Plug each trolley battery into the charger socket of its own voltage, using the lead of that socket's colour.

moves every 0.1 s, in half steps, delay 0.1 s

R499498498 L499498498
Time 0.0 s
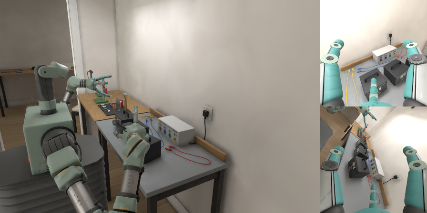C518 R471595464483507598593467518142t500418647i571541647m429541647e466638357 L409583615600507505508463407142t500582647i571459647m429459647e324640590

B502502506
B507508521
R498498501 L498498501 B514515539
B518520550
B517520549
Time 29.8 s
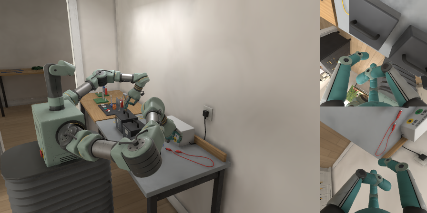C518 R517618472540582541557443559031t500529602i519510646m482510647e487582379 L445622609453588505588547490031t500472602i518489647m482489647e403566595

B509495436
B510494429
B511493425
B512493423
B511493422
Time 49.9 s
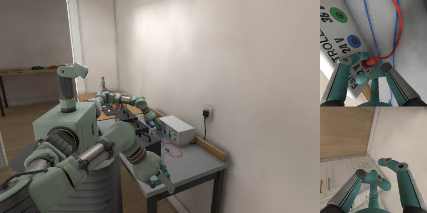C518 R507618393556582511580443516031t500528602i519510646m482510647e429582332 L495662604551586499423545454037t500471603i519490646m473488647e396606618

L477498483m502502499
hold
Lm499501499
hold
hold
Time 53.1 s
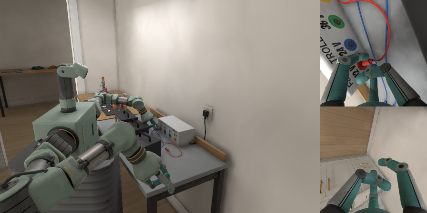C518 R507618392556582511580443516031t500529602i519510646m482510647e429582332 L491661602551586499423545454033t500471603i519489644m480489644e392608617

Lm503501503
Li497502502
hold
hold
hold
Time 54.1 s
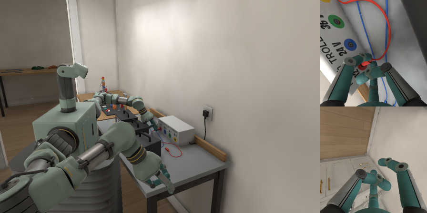C518 R507618393556582511580443516031t500528602i519510646m482510647e429582332 L491661602551586499423545454021t500471603i512494647m488494647e392608617

Li496501499m508503497
Li495502498
Li494502498m504499498
Li494503497m503497498
Li493503496m501495498
hold
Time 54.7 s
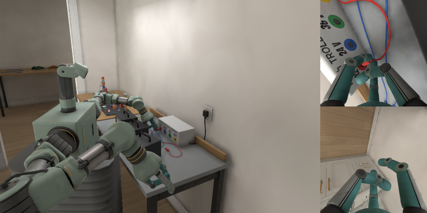C518 R507618392556582511580443516031t500528602i519510646m482510647e429582332 L491661602551586499423545454018t500471603i510494647m491496646e392608617

hold
hold
hold
L500498500
L503500501
L505498502
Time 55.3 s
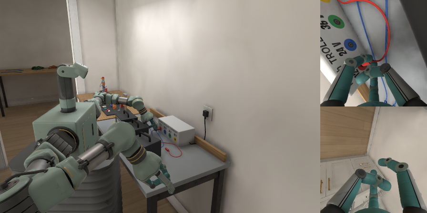C518 R507618392556582511580443516031t500529602i519510646m482510647e429582332 L491661602551586499423544454018t500471603i509494646m489495645e392608617

L508498504
L508496504i502499502m501498503
Li504498502m502496504
Li504496503m504494504
Lm502489505
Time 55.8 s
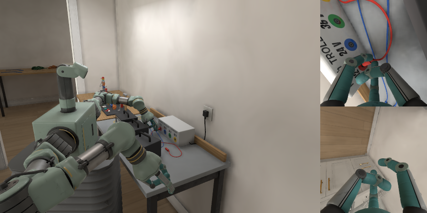C518 R506618392556582511580443516031t500529602i519510646m482510647e429582332 L492661602550586499423544454018t500471603i511495647m490498646e393607618

Li500497501m499484504
Li497498499m496480503
Li490503496m499481500
Li486506494m501482498
Lm503483497
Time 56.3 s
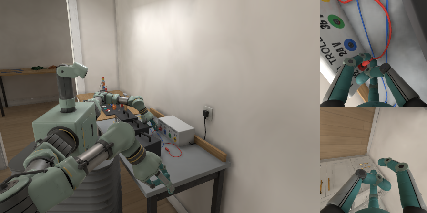C518 R506618392556582511580443516031t500529602i519510646m482510647e429582332 L491662602550587499423544454018t500471603i512492648m493496647e394607618

Lm506484497
Lm510486498
L506496504m515488499
Lm520491498
hold
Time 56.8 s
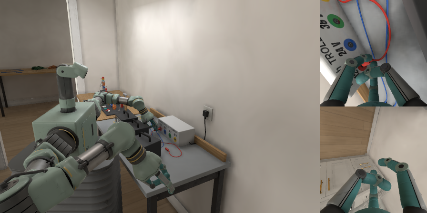C518 R506618392556582511580443516031t500528602i519510646m482510647e429582332 L491662602550587499423544453018t500471603i510493648m491496645e394607618

hold
hold
hold
hold
hold
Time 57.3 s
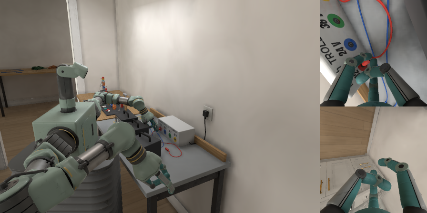C518 R507618392556582511580443516031t500529602i519510646m482510647e429582332 L492662602550587499423544454015t500471603i513494649m497499646e394607618

hold
hold
hold
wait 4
Li503498500m494496502
Li507496500m488493500
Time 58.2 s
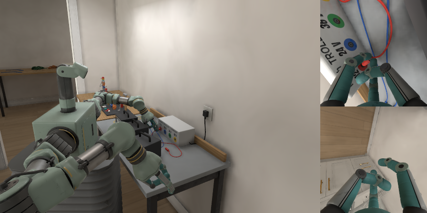C518 R506618392556582511580443516031t500528602i519510646m482510647e429582332 L492662602550587499423544454015t500471603i513493649m498499646e394607618

Li509494500
Lm490491500
Li500500501m488488501
Li496502500m492493502
Li495503500m497499503
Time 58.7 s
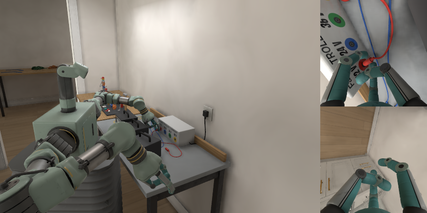C518 R507618392556582511580443516031t500529602i519510646m482510647e429582332 L493662602551586499423544454031t500471603i521488649m485490645e394607618

Li498501499m501503502
Li500500498m502503500
hold
Li501499498
hold
hold
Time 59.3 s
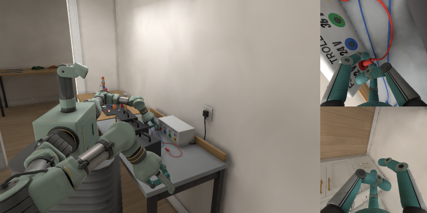C518 R507618392556582511580443516031t500529602i519510646m482510647e429582332 L493662602551586499423545454030t500471603i518490647m483490647e394607618

hold
L492498496
L487498494
L487498494
hold
hold
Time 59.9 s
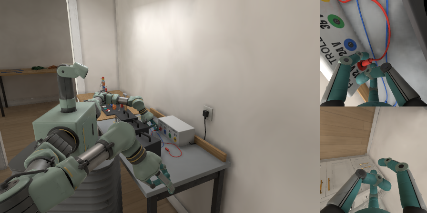C518 R507618392556582511580443516031t500529602i519510646m482510647e429582332 L491662602551586499423545454030t500471603i518490647m483490647e393608618

hold
hold
L497496499
Li492504500m507504500
hold
Li493504500
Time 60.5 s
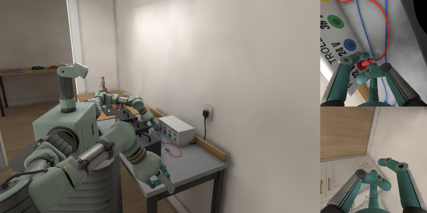C518 R507618392556582511580443516031t500529602i519510646m482510647e429582332 L491662602551586499423544454029t500471603i517490647m483490647e392608617

Lm504502499
Lm505503498
Li497502499m506503497
Li496503498m506503497
Li495503498m504501498
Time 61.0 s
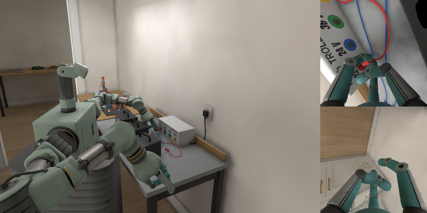C518 R507618392556582511580443516031t500528602i519510646m482510647e429582332 L491662602551586499423545454019t500471603i511494647m491495646e392608617

Lm503499499
Li494502497m502498500
hold
hold
hold
hold
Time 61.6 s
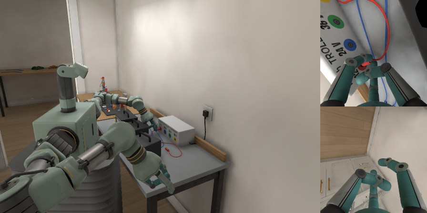C518 R507618392556582511580443516031t500529602i519510646m482510647e429582332 L491661602551586499423545454017t500471603i509495646m490495646e392608617

hold
L500500500
L502500499
L505500502
L508498504
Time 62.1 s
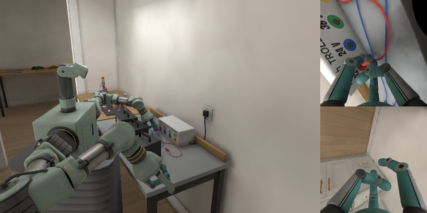C518 R506618392556582511580443516031t500529602i519510646m482510647e429582332 L491662602551586499423544454017t500471603i509495646m490496646e393608617

hold
Li502498501m499496501
Li503495502m499492501
Li504493503m498489502
Li503494502m498486502
